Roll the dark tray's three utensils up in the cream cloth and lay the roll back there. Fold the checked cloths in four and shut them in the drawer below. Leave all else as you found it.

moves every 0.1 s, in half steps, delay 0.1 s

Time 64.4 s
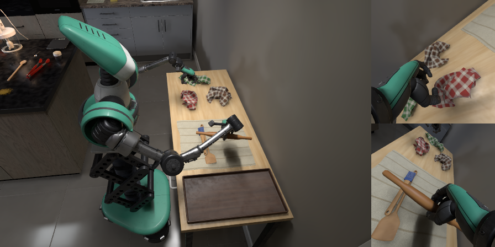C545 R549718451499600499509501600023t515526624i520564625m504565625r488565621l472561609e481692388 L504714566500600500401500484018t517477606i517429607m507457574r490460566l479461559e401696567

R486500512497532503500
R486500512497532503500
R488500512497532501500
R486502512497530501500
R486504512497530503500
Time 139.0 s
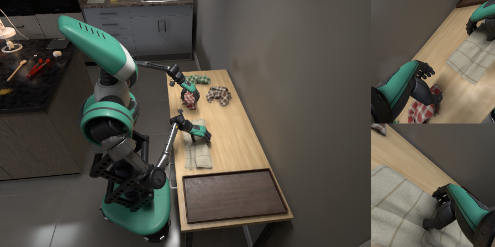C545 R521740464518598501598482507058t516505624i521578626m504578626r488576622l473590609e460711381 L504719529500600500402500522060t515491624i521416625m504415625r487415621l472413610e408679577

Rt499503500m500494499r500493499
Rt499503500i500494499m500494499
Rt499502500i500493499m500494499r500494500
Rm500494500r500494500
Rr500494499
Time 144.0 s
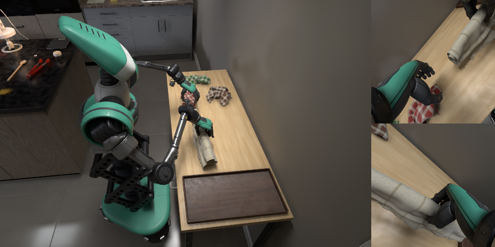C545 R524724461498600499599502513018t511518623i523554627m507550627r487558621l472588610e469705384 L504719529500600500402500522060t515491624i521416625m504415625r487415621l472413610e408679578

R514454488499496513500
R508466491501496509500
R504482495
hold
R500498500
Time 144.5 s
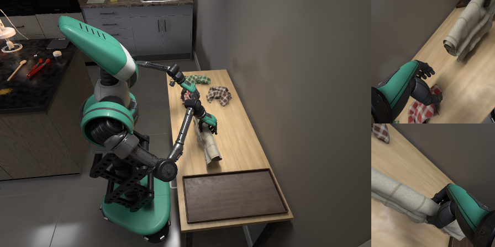C545 R526715459490600498598510517018t511518623i523554627m507550627r487558621l472588610e473701386 L504719529500600500402500522060t515491624i521416625m504415625r487415621l472413610e408679578

hold
hold
hold
hold
hold
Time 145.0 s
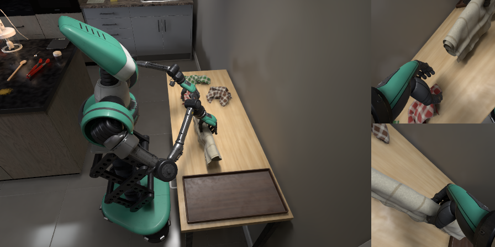C545 R526715459490600498598510516018t511518623i523554627m507550627r487558621l472588610e474701386 L504719529500600500402500522060t515491624i521416625m504415625r487415621l472413610e408679577

hold
hold
hold
hold
hold
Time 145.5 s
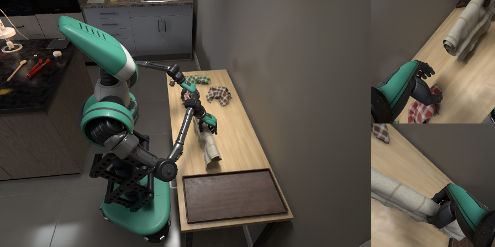C545 R526715459491600498598510516018t511518623i523554627m507550627r487558621l472588610e474701386 L504719529500600500402500522060t515491624i521416625m504415625r487415621l472413610e408679577

hold
hold
hold
hold
hold
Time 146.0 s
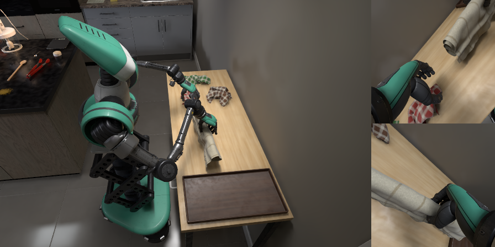C545 R526715459491600498598510516018t511518623i523554627m507550627r487558621l472588610e474701386 L504719529500600500402500522060t515491624i521416625m504415625r487415621l472413610e408679577

hold
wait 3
R504496491500494500500
R508494482500488500500
R513492471500482500500
R515490465500476500500
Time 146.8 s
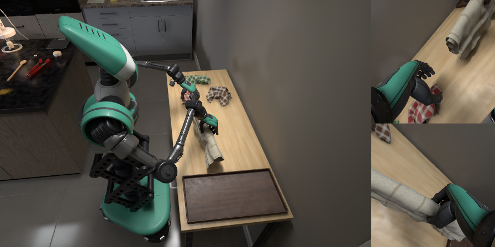C545 R527715457491600498597510522018t511518623i523554627m507550627r487558621l472588610e473701384 L504719529500600500402500522060t515491624i521416625m504415625r487415621l472413610e408679577

R518488462500474500500
R518490462500472500500
R518490464500474500500
R516490463500474500500
R516492463500474500500
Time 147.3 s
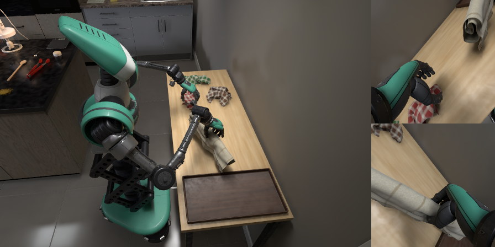C545 R532713447492600496589509544018t511518623i523554627m507550627r487558621l472588610e472698375 L504719529500600500402500522060t515491624i521416625m504415625r487415621l472413610e408679577

R518492464500474500500
R517494466502472501500
R517494466503472499500
R516496463501474498500
R515496465500474500500
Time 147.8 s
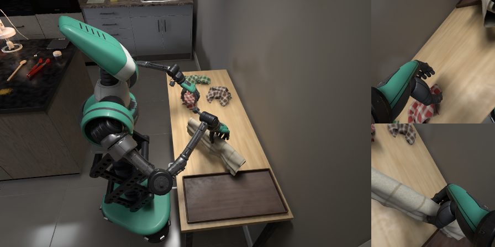C545 R537711438493600495576509564018t511518623i523554627m507550627r487558621l472588610e471695368 L504719529500600500402500522060t515491624i521416625m504415625r487415621l472413610e408679577

R516496468500474500500
R516498468500474500500
R518498469500474500500
R517498470500474500500
R518498473500474500500
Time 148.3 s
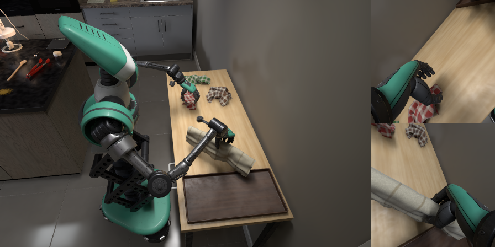C545 R541711430495600493559509580018t510518623i523554627m507550626r487558621l472588610e471693364 L504719529500600500402500522060t515491624i521416625m504415625r487415621l472413610e408679577

R517498475500472500500
R517498475500472500500
R518498473500474500500
R518500473498474499500
R516500472498474499500
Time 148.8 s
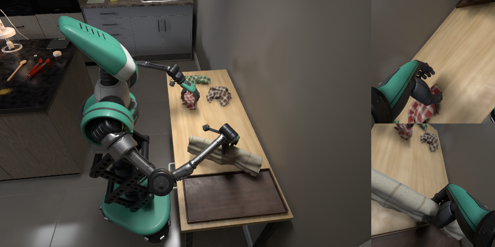C545 R546711423497600492538509592018t510518623i523553627m507550626r487558621l472588610e473690364 L504719529500600500402500522060t515491624i521416625m504415625r487415621l472413610e408679577

R515500471500474500500
R513500471500472500500
R512500468500472500500
R511500465500474500500
R508500462500474500500
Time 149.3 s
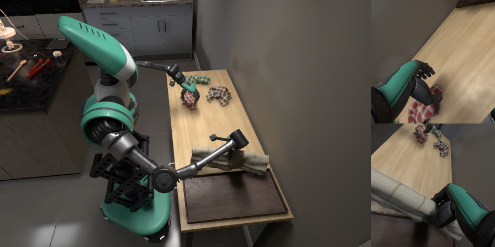C545 R550712415499600492515508599018t510519623i523553627m507549626r487558621l472588610e476686366 L504719529500600500402500522060t515491624i521416625m504415625r487415621l472413610e408679577

R507502457498474499500
R504512450497476501500
R502522444499478502500
R502524451500482500500
R501518463498488499500
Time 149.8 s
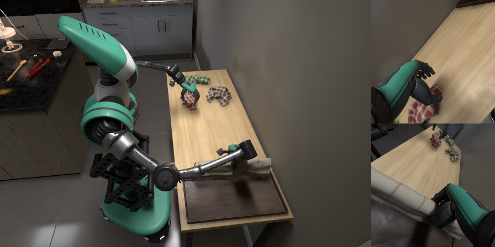C545 R552715404500600491495509600018t510519623i523553627m507549626r487558621l472588610e478683366 L504719529500600500402500522060t515491624i521416625m504415625r487415621l472413610e408679577

R499508482
hold
R500498500500500500500
hold
hold
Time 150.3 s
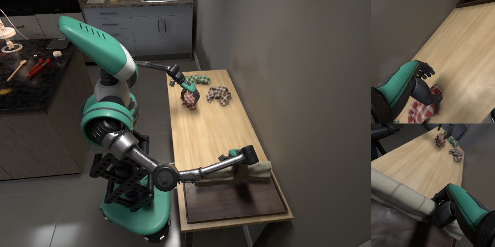C545 R552717399501600491490509599018t510519623i523553627m507549626r487558621l472588610e478682365 L504719529500600500402500522060t515491624i521416625m504415625r487415621l472413610e408679577

hold
hold
R497496501
hold
hold
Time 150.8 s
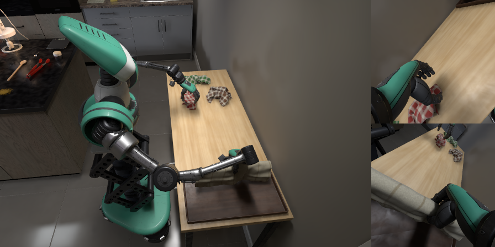C545 R552717399501600491490509599018t510519623i523553627m507549626r487558621l472588610e478682365 L504719529500600500402500522060t515491624i521416625m504415625r487415621l472413610e408679577

hold
hold
hold
hold
hold
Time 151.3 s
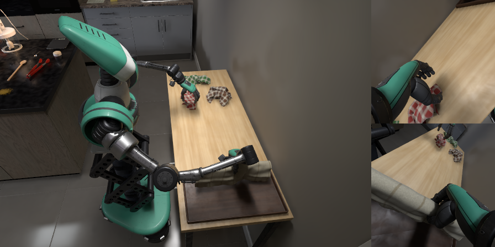C545 R552717399501600491490509599018t510519623i523553627m507549626r487558621l472588610e478682365 L504719529500600500402500522060t515491624i521416625m504415625r487415621l472413610e408679577

hold
hold
hold
hold
hold
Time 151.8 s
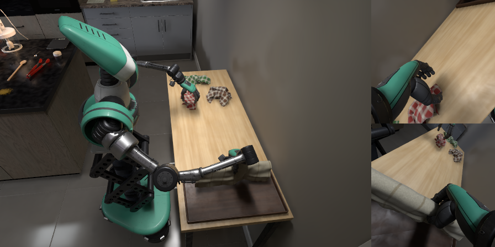C545 R552717399501600491490509599018t510519623i523553627m507549626r487558621l472588610e478682365 L504719529500600500402500522060t515491624i521416625m504415625r487415621l472413610e408679577

hold
R499498502
hold
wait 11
R500502496
R500510489498504499500
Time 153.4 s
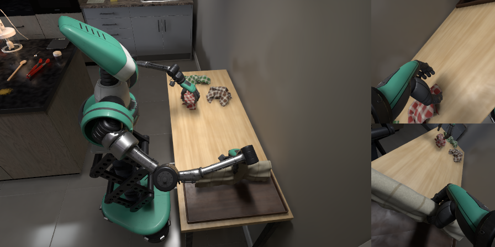C545 R552717400501600491490509599018t510519623i523553627m507549626r487558621l472588610e478682365 L504719529500600500402500522060t515491624i521416625m504415625r487415621l472413610e408679577

R503518484496506500500
R502520481496508500500
R502520479496506500500
R501520477494506499500
R502518475494504499500
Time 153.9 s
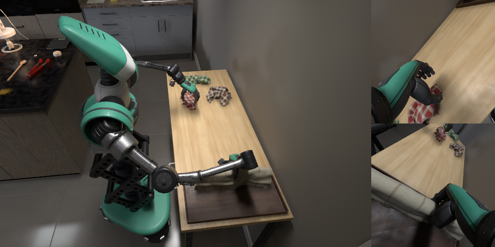C545 R553722395500599488495512599018t510519623i523553627m507549626r487558621l472588610e477683364 L504719529500600500402500522060t515491624i521416625m504415625r487415621l472413610e408679577

R501516472494502499500
R501516472494500499500
R500516474492500499500
R500514474492502499500
R501514472491502501500
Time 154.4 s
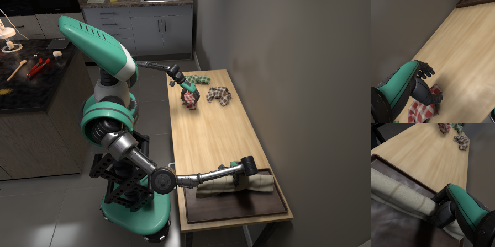C545 R553727388501598483497517598018t510519623i523553627m507549626r487558621l472588610e476683363 L504719529500600500402500522060t515491624i521416625m504415625r487415621l472413610e408679577

R501516472491500501500
R500516474491500501500
R501514472489500500500
R500514474489500500500
R500510480492500499500
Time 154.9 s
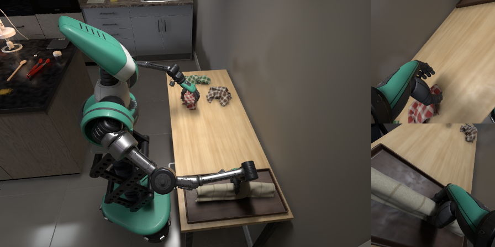C545 R554731381500597475497525597018t510519623i523553627m507549626r487558621l472588610e476683362 L504719529500600500402500522060t515491624i521416625m504415625r487415621l472413610e408679577

R500508485
R499502493498500499500
hold
hold
R500498500
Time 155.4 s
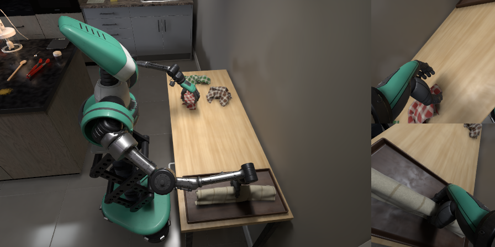C545 R554733378501596471498529596018t510519623i523553627m507549626r487558621l472588610e476683361 L504719529500600500402500522060t515491624i521416625m504415625r487415621l472413610e408679577

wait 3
R500500500
R499504497497500501500
R499508497496500500500
R500508496494500499500
R500508496
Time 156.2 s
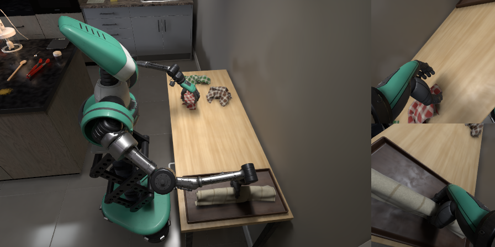C545 R554734377500595470498530595018t510519623i523553627m507549626r487558621l472588610e476683362 L504719529500600500402500522060t515491624i521416625m504415625r487415621l472413610e408679577

R500508496496500500500
R499510497496500500500
R502510496496500500500
R500510496496500500500
R500508496496500500500
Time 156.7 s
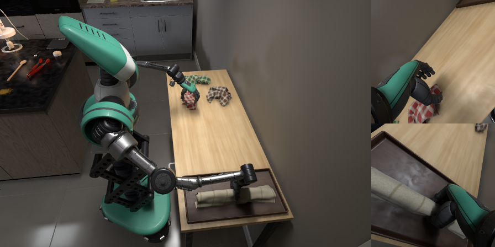C545 R554737376500594466498534594018t510519623i523553627m507549626r487558621l472588610e476683362 L504719529500600500402500522060t515491624i521416625m504415625r487415621l472413610e408679577

R500508496496500498500
R500510496496500498500
hold
R499506497497500501500
hold
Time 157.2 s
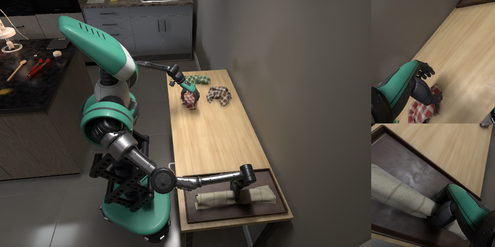C545 R554739375501593463498537593017t510519623i523553627m507549626r487558621l472588610e476684363 L504719529500600500402500522060t515491624i521416625m504415625r487415621l472413610e408679578

hold
R500498500
hold
hold
hold
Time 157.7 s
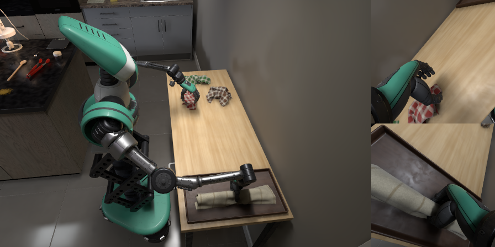C545 R554739375501593462498538593017t510519623i523553627m507549626r487558621l472588610e476684363 L504719529500600500402500522060t515491624i521416625m504415625r487415621l472413610e408679577

hold
hold
hold
R499500497504500500500t507532492
R500500496506500501500t507527494i497486494m498495496r500503501l501502499
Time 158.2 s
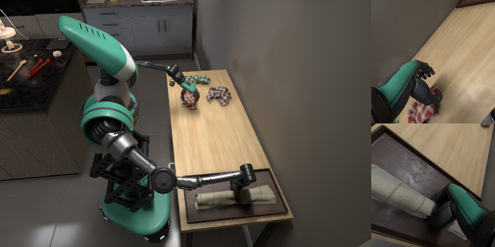C545 R554739375501593462498538593017t510519623i523553627m507549626r487558621l472588610e476684363 L504719529500600500402500522060t515491624i521416625m504415625r487415621l472413610e408679577

R501500494506500501500t505507501i499513502m498516502r500513502l501503499
R500498496506500501500t505488502i499533501m499538502r499527502
R499498497507500499500t504481501i500536499m499541500r499530500
R499498497507500499500t502478500i498529497m499528497r500521499l500503499
R499504497506500501500t500489499i498521495m499517496l500503499
